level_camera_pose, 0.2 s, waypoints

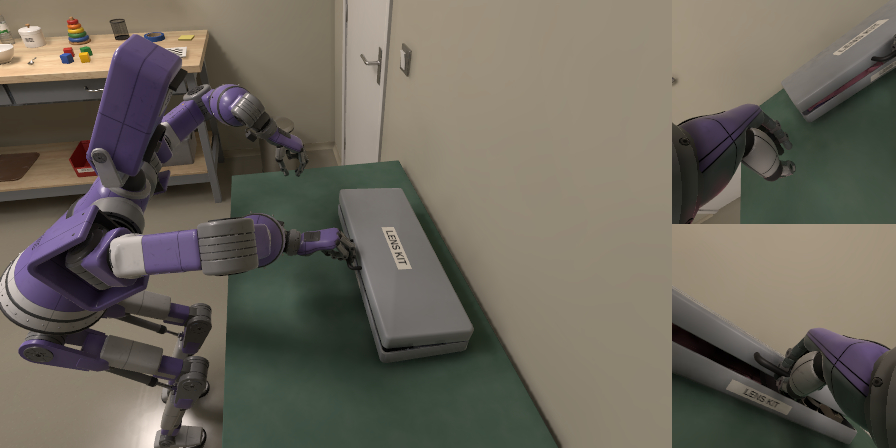R 32 739 756, 66 75 0, 75 -66 0, 0, tips 15 44 122, 23 51 124, 6 50 124, -10 43 56. L -132 672 1055, 0 100 -1, -99 0 -17, 17, tips 15 -31 124, 24 -63 125, 6 -63 125, -10 -40 66. Base. Camera 1613, 0 64 77, 100 0 0
R508685439566575500575434500000t500500500i500500500m500500500r500500500 L467668514500600499401500483017t500500500i500500500m500500500r500500500 B500500500

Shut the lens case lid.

R508686439566575500575434500000t502515493i499494497m500494496 Lt500500499r500499500
